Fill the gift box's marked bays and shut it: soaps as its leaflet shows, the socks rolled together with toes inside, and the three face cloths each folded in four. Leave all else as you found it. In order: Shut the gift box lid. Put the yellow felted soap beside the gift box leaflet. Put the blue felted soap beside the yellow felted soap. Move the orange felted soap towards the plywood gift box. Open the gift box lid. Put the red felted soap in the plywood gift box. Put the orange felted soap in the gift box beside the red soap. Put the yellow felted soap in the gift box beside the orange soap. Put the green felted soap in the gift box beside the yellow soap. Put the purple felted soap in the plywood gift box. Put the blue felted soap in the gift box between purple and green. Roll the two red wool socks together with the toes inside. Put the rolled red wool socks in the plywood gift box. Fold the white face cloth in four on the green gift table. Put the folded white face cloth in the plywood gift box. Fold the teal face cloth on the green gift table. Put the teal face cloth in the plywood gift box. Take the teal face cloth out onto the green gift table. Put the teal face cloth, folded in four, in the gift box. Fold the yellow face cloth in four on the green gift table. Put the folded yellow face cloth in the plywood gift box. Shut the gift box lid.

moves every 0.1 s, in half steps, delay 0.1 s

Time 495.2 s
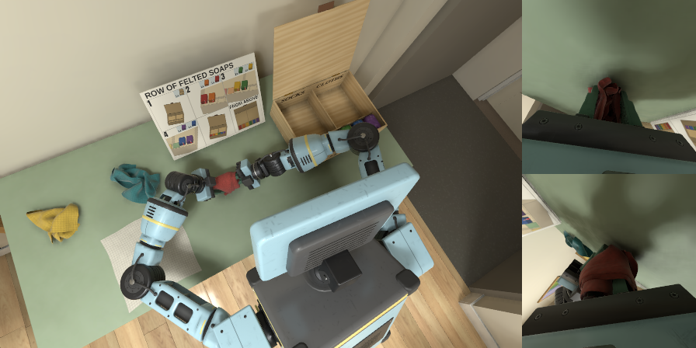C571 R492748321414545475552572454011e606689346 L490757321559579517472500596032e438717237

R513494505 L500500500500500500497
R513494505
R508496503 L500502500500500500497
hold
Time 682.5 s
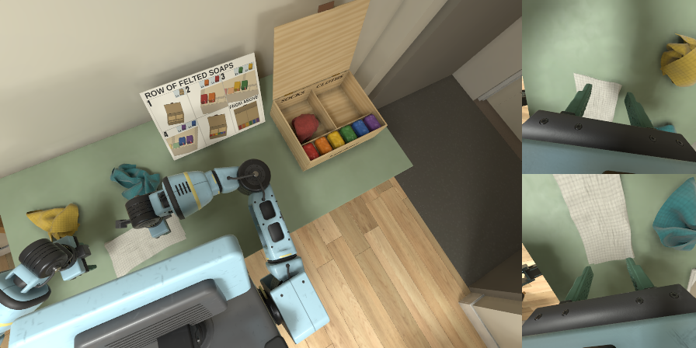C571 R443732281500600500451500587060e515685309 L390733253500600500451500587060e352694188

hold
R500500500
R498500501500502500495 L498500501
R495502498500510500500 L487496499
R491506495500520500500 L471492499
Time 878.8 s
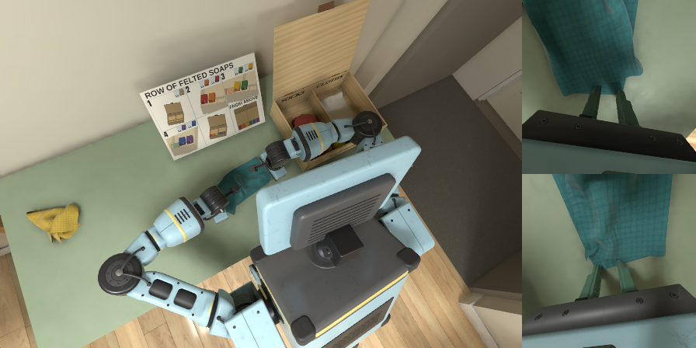C571 R538757337500600500444499583028e611694359 L487759296500600500546500411028e434685243

R500504500499500498497 L499504498498500501497
hold
R500504500500500500497 L499504498500500500497
hold
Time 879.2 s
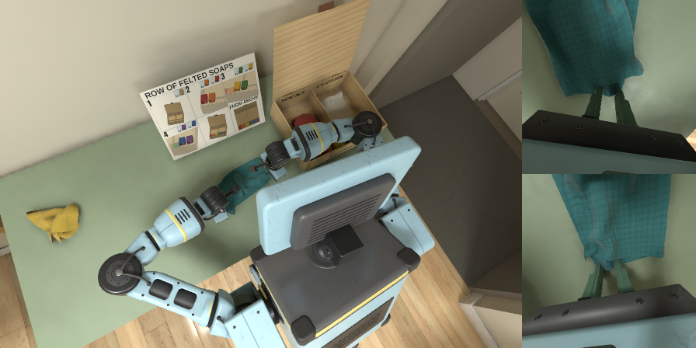C571 R538757337500600500444500583023e611694359 L487759296500600500546500411023e434685243

R502504499499500498497 L499504498497500499497
hold
R500504500500500500497 L500504500498500501497
hold
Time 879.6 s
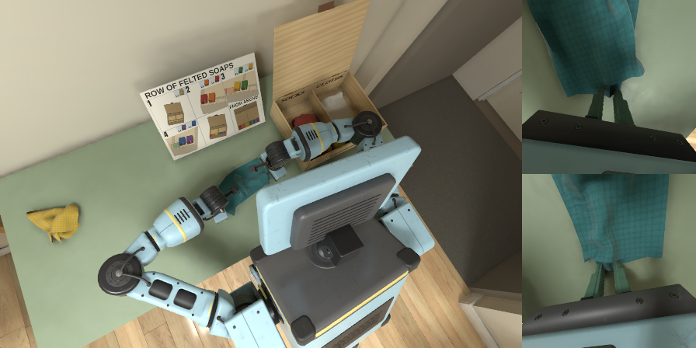C571 R538757337500600500444500583017e611694359 L487759296500600500546500411017e434685243

R502504499499500498497 L499504498500500500497
hold
R501504502500498500497 L499504498499500498497
hold
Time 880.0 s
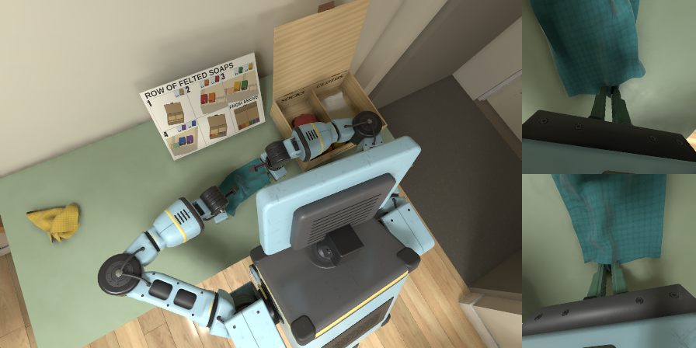C571 R538757337500600500444500583011e611694359 L487759296500600501546501411012e434685242

R502504499499500498497 L500504500498500501497
hold
hold
R500504500500500500500
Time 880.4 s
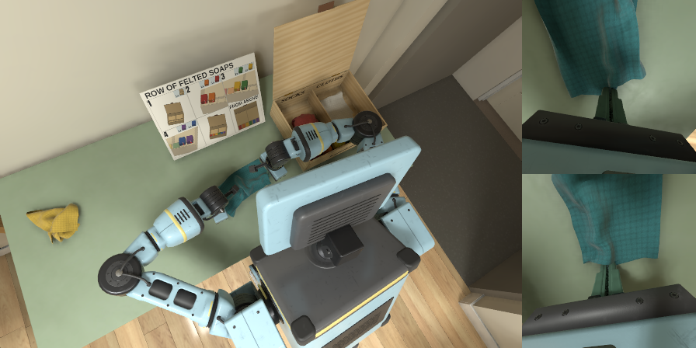C571 R538757337500600500444500583002e611694359 L487759296500600500546500411003e434685243

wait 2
R500502500 L499502498500500500497
R500500500 L501500497
R500494500 L502496499
R500490500 L500490500498502501505
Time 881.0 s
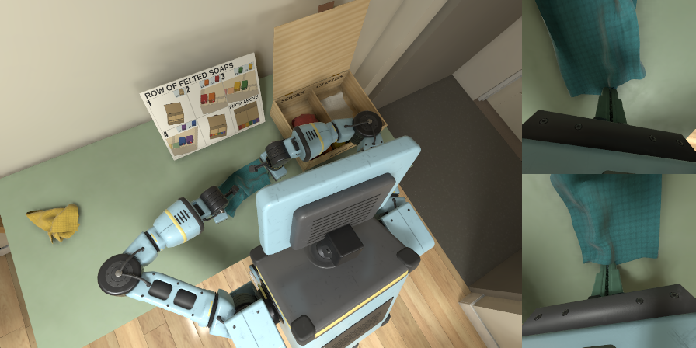C571 R538757337500600500444500583002e611694359 L487759296500600501546500411002e434685242

R500482500 L500480500
R500474500 L500474500500500500500e500482494
R500470500 L500472500e502478495
R500470500e502478499 L500472500
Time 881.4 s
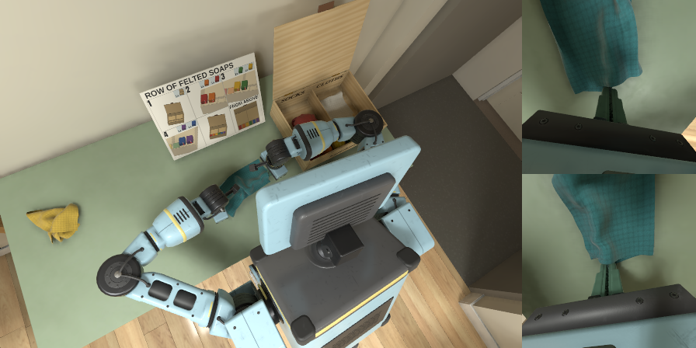C571 R538753337500600500444500583002e611692359 L487755296500600500545500411002e434683242

R503476501 L500474500
R501480502 L500478500
R500492500
L500498500
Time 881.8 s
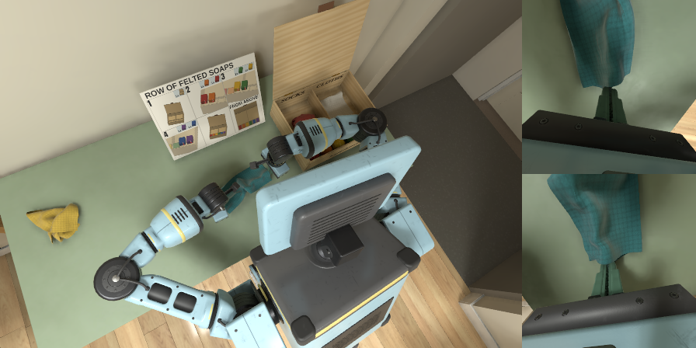C571 R538748337500600500444500583002e612688359 L487750296500600500546500411002e435679241

hold
R500500500
hold
hold
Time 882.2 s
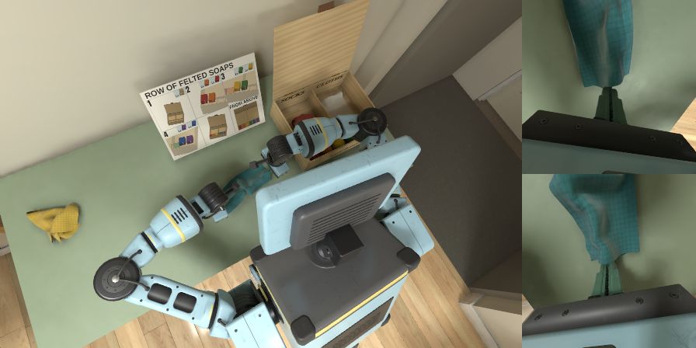C571 R538747337500600500444500583002e611688359 L487749296500600500546500411002e435679241

hold
hold
hold
hold
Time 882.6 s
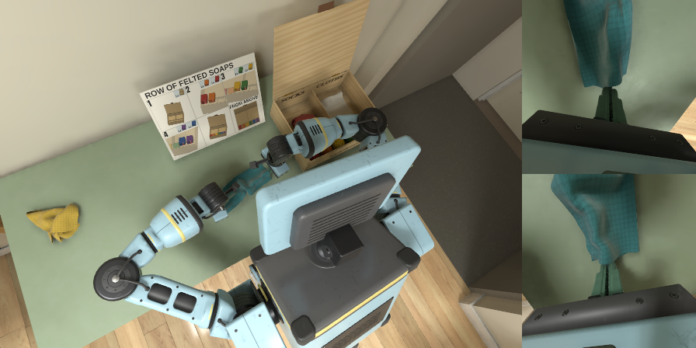C571 R538747337500600500444500583002e611688359 L487749296500600500546500411002e435679241

R500498500 L500496500
R501492497 L503478497504502498500
R503484492503502501500 L503458492507504495500
R504474490 L507438491508506494500
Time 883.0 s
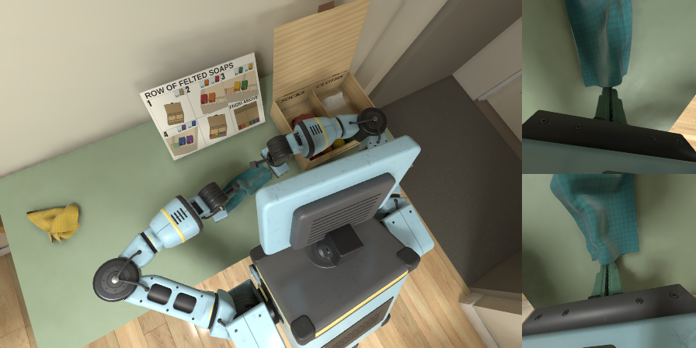C571 R538747337500600500444500583002e611688359 L487749296500600500545500411002e434679240

R503468488503502501500 L507424491508508494500
R503468488 L507418495509508496500
R501468487503502501500 L506416500511508495500
R501468487 L506416504508508494500e503470477
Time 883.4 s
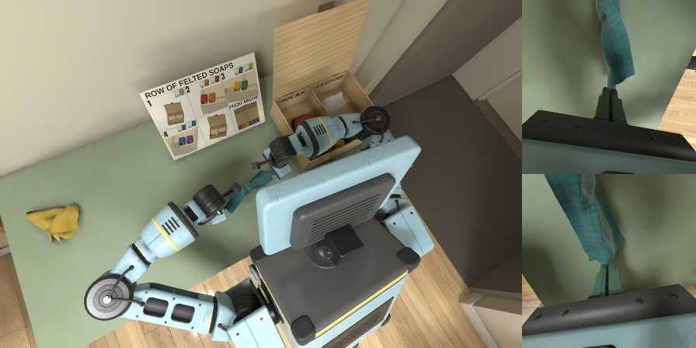C571 R539740334499600502445498583002e612684359 L489731294505600508540505409002e434674233

R501468487503502501500 L507418506507506495500e507468486
R500470485503502501500 L512418508507506497500e510466494
R498470486503504503500 L513418510509506496500
R496468486 L514418513511506495500
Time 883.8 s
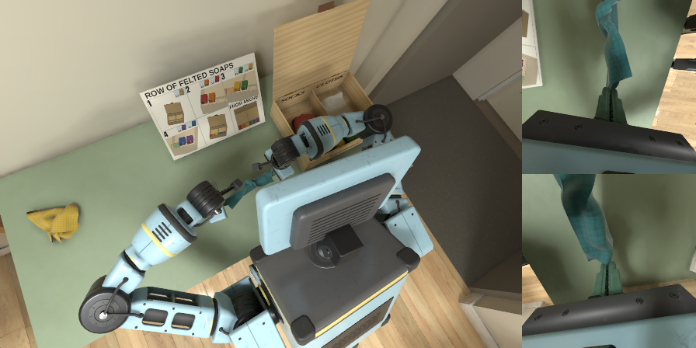C571 R539733331498600504446495584002e611680358 L490713295509599514536510407002e435667230

R496468486503502501500 L516420513511506495500
R495468489503504501500 L518420516511506495500e508486514
R496468491501504502500 L519420520513506495500e508488518
R495466493501504502500 L521422524515506494500
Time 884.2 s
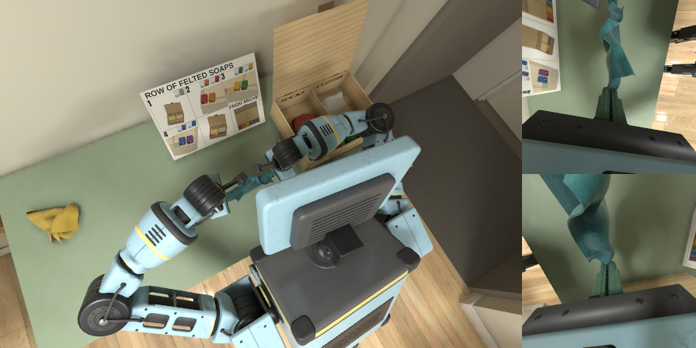C571 R538727328497600506448493585002e609676357 L493697298513597521533516407002e437662231

R493466494503504501500 L523424525515506494500
R495476493 L519442520511504495500
R497484497500502500500 L513460514507502497500
R500492500500502500500e503488497 L506480508
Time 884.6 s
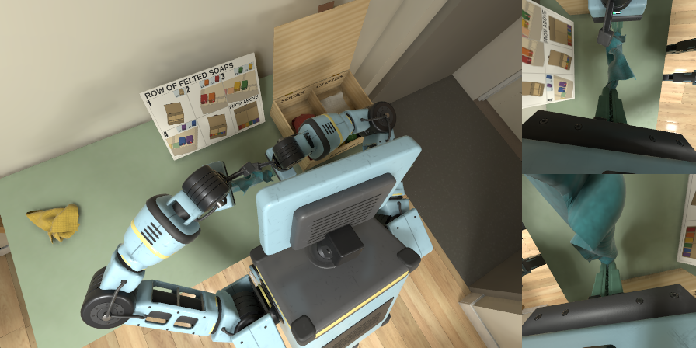C571 R537719326496600508451491587002e608672355 L499679303518593530529524408002e440658234

hold
hold
L499498498
hold
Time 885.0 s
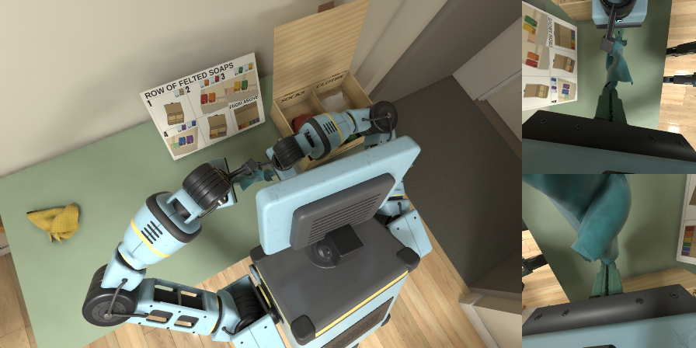C571 R537718326496600507451491587002e608670355 L499676304519593532529525408002e441657235

hold
hold
hold
hold
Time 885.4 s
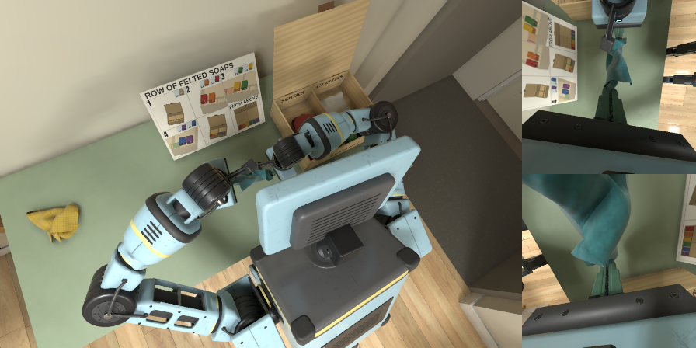C571 R537718326496600507451491587002e608670355 L499676304519593532529526408002e441657235

hold
hold
hold
hold
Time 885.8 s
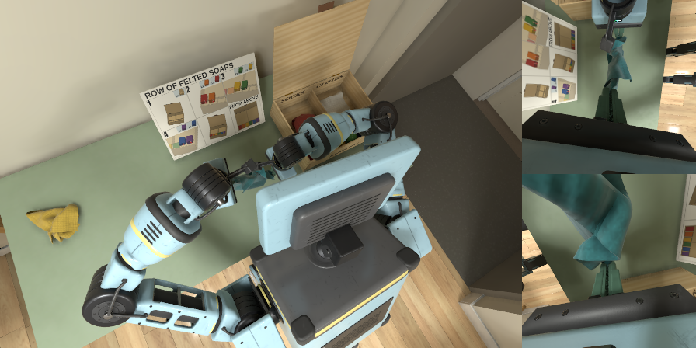C571 R537718326496600507451491587002e608670355 L499676304519593532529525408002e441657235

hold
hold
hold
hold
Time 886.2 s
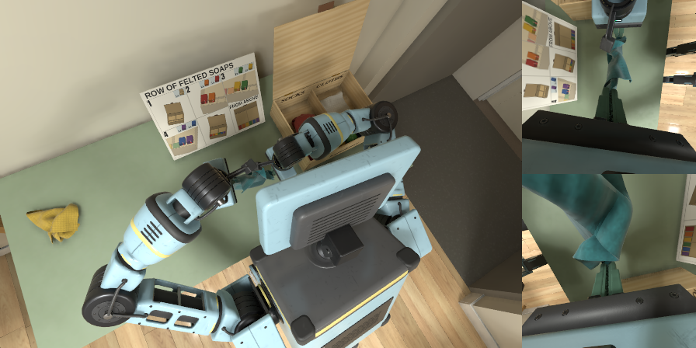C571 R537718326496600507451491587002e608670355 L499676304519593532529525408002e441657235

hold
hold
hold
hold
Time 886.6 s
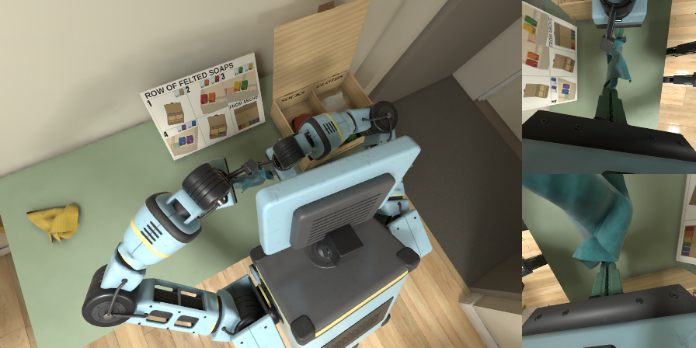C571 R537718326496600507451491587002e608670355 L499676304519593532529525408002e441657235

hold
hold
R496504502499500507500 L508492508503502501500
R494508500496500517500 L517484515503504503500
